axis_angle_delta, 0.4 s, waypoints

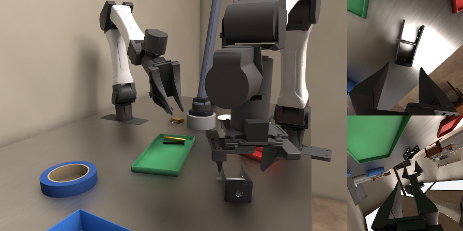R 255 48 973, 55 75 -36, -75 64 18, 27. L 379 255 920, -4 0 -100, -49 87 2, 75. Camera 820 378 1135, -83 -50 -26, -51 86 -1

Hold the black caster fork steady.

right position: 0.0 0.0 0.0
left position: 0.0 0.0 -5.5; rotation: 0.13 -0.64 -0.76 2.7; gripper: 7.5
